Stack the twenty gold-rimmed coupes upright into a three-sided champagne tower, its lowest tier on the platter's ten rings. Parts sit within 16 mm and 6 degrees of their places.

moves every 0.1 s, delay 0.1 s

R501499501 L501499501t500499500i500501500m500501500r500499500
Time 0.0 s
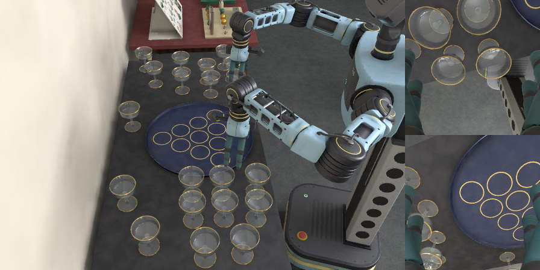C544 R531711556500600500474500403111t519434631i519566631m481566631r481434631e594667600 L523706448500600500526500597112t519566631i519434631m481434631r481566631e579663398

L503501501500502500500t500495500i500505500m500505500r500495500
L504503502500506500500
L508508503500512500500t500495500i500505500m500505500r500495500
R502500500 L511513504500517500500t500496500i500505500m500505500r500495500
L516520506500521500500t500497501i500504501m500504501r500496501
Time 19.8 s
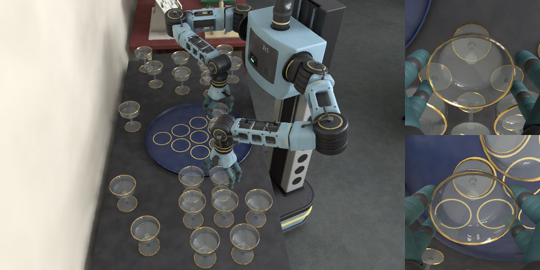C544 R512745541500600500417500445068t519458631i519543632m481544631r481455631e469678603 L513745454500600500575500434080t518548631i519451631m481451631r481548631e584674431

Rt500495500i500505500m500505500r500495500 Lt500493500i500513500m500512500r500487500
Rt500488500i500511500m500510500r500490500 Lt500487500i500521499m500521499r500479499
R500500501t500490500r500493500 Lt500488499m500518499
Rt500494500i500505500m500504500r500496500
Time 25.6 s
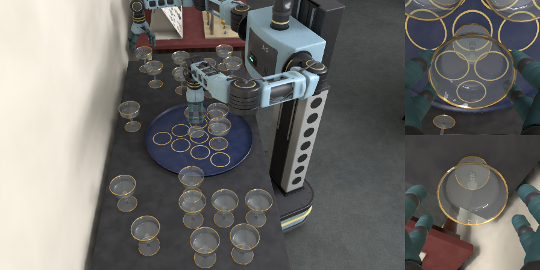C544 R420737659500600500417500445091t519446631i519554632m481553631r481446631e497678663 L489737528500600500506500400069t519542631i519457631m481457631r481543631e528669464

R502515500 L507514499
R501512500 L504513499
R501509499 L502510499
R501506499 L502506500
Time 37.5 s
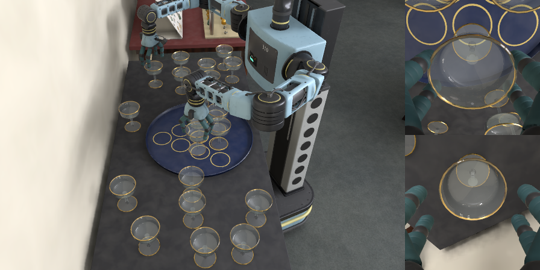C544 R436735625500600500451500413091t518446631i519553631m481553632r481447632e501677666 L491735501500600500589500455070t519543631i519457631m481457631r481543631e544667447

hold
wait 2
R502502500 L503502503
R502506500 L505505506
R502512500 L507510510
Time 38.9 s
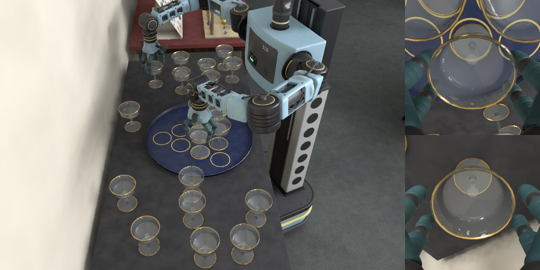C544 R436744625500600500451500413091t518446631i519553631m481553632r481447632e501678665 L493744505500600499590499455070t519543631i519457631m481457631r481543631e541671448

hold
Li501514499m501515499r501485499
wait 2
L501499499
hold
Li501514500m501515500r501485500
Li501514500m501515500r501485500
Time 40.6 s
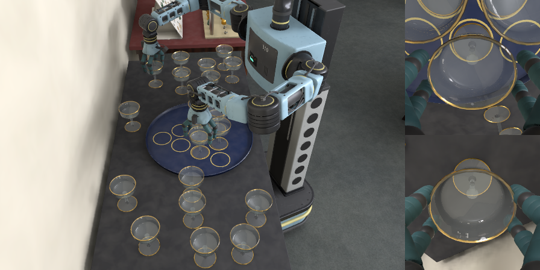C544 R436745625500600500451500413070t518456631i519543631m481543631r481456631e501678665 L493745505500600500590500455089t519553631i519448631m481447632r481552632e541672448

R502492500t500510500m500485499 L502493500
R502483499 L502484499
R502471496 L504473496
R504463487500498500500 L508465489500499500500
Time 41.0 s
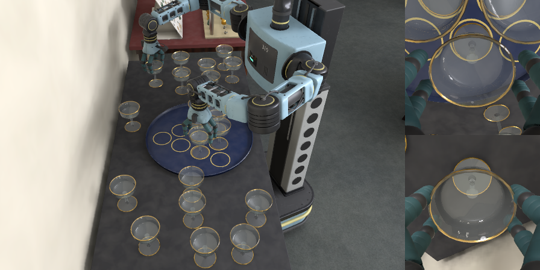C544 R436744625500600500451500413070t518457631i519543631m481543631r481457631e501678666 L493744505500600500590499455090t519554631i519447631m481447632r481553632e541671448

R509461471500496500500 L517464474500496500500
R513465455500493500500 L526468459500493500500
R518474441500491500500 L534476446500491500500e556492468
R521483434500489500500 L538484440500489500500e563497469
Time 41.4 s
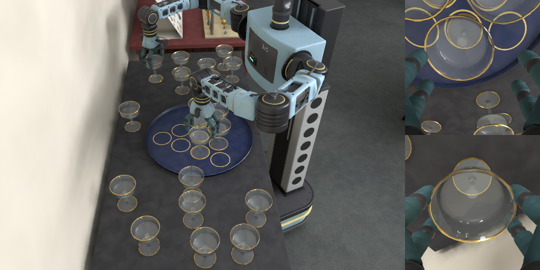C544 R438733619500600500454500411070t518457631i519543631m481543631r481457631e499677665 L497733500500600500591500458091t519554631i519447631m481447632r481553632e548667443

R524492431500489500500 L540491437500488500500e569502472
R525497430500488500500 L541496437500488499500e570509477
R526502430500488500500 L542500436500488499500e572513483
R526504430500488500500 L542503436500488499500e572515489
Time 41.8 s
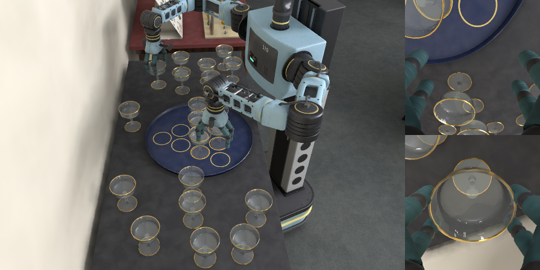C544 R443729601500600500463500407070t518457631i519543631m481543631r481457631e491678658 L506729483499600500595501467091t519554631i519447631m481447632r481553632e569667434

R526506430499488500500 L542506435500487499500e572516495
R526506430499488500500 L542507435499487499500
R526507430499487500500e469503452 L542508436499487499500
R527507431499487499500 L542508436499488499500
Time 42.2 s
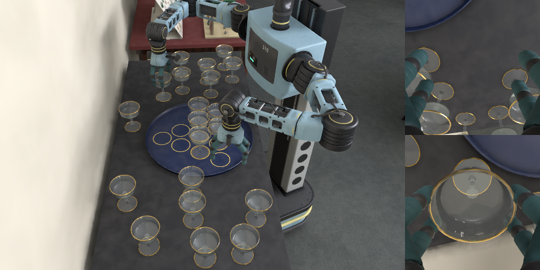C544 R452731577500600501477500403070t518457631i519543631m481543631r481457631e481679647 L520730461499600501598501482091t519554631i519447631m481447632r481553632e591672431

R527507431499487500500 L541509436499488500500
R526507434499488500500 L540509439500488500500
R524507439499488500500 L537509444499488499500
R521506449500489500500 L532508452499489499500
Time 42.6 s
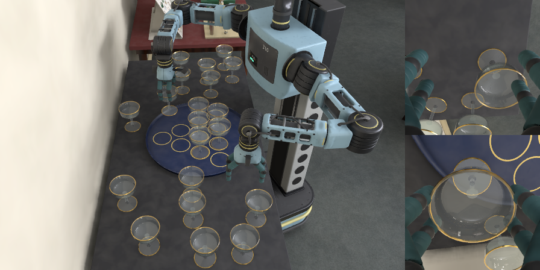C544 R460733555500600500490500401070t518457631i519543631m481543631r481457631e473681631 L532732442499600501600501494091t519554631i519447631m481447632r481553632e609677435

R516505461499491500500 L525507463499491499500
R511503474 L517505475
R507502486499497500500 L510502486499496500500
hold
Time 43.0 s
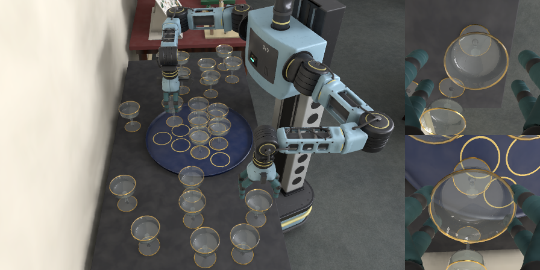C544 R465735541500600501500501400070t518457631i519543631m481543631r481457631e470682617 L540735429500600501600500504091t519554631i519447631m481447632r481553632e617679438

hold
hold
hold
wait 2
R500499502 L500499502
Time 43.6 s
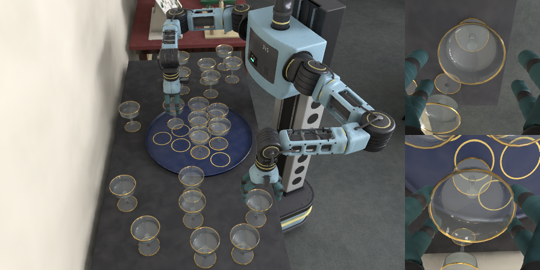C544 R466736539500600500501500400070t518457631i519543631m481543631r481457631e470683616 L542735427500600500600500506091t519554631i519447631m481447632r481553632e618679439

R499499503 L500499503
hold
hold
L500499502
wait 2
R504502501e500498501 L500503501
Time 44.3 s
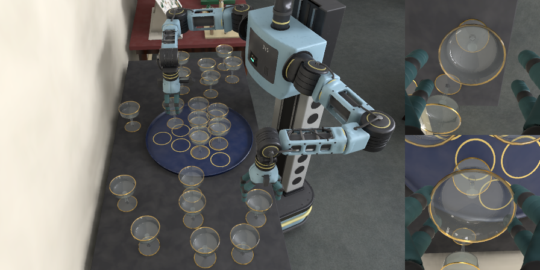C544 R466736540500600500501500400070t518457631i519543631m481543631r481457631e470683616 L541735427500600500600500506091t519554631i519447631m481447632r481553632e617679439

R508504501e500498500 L501507501e498502499
R513508501 L501513501e499503500
R515512501 L501517502
R513514501 L500518501500500500500
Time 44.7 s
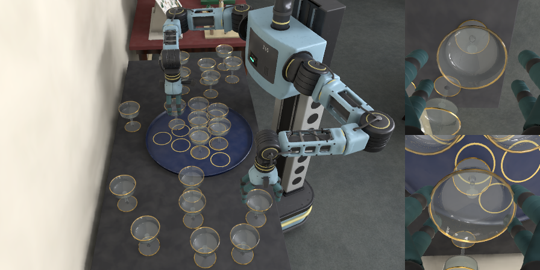C544 R468737540500600500501500400070t518457631i519543631m481543631r481457631e470682616 L541738427500600500600500506091t519554631i519447631m481447632r481553632e617680439

R510515501 L500517501
R506514501 L501515501
R503513502 L501512501
R502510502 L501509502
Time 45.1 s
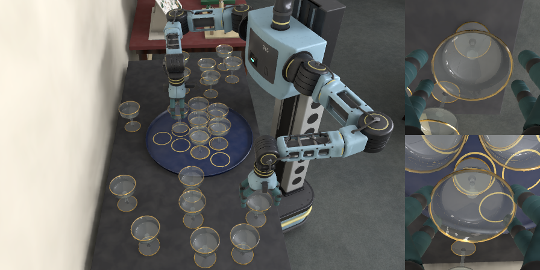C544 R471742540500600500501500400070t518457631i519543631m481543631r481457631e470684616 L541743427500600500600500506091t519554631i519447631m481447632r481553632e617680438

R501507501 L500506502
hold
L500501501
hold
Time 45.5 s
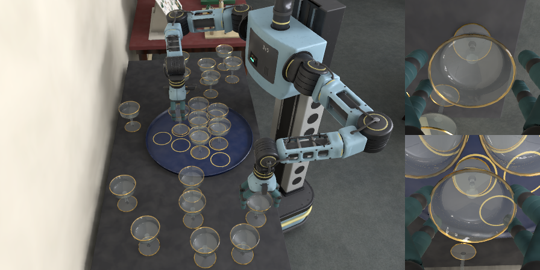C544 R471744540500600500501500400070t518457631i519543631m481543631r481457631e470685616 L541745428500600500600500506091t519554631i519447631m481447632r481553632e617680438

hold
R500501501t500505500i500492500m500493500r500508500 Lt500488500i500511500m500510500r500490500
Rt500501500i500501500m500501500r500501500
Rt500498500i500502500m500502500r500498500 Lm500510500r500490500
Rt500496500i500504500m500504500r500496500 Lt499500500i500504500m500503500r500497500
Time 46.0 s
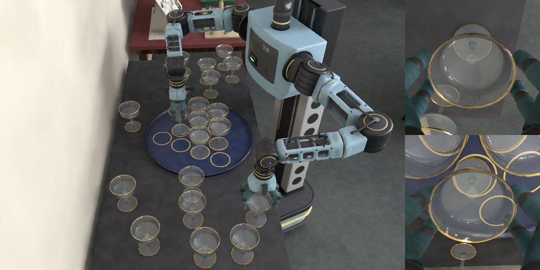C544 R471744540500600500501500400072t518456631i519544631m481544631r481456631e470685616 L541745428500600500600500506075t519545631i519454632m481453632r481547632e616680438

Rt500490500i500509500m500509500r500491500 Lt500501500i500498500m500498500r500497500
Rt500490500m500508500r500491500 L501499501t500496500i500504500m500504500
Rt500494500i500506500r500494500 Lt500491500i500511500m500511500r500490500
Rt500499500r500498500 Lt500487500i500519499m500519499r500483499
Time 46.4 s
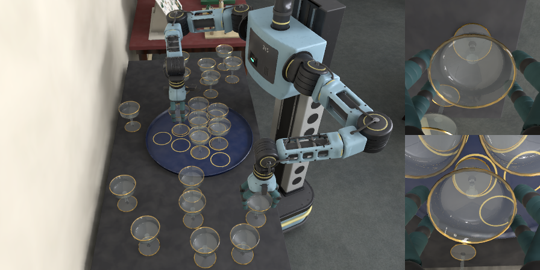C544 R471745540500600500501500400088t518447631i519551631m481551631r481449631e470686616 L541745427500600500600500506074t519545631i519455631m481454632r481544632e617680438

R501497502t500501500 L501496501i500519499r500483499
R501493502 L501490501
R500485501 L500480503t500489499
R500476501 L499469505
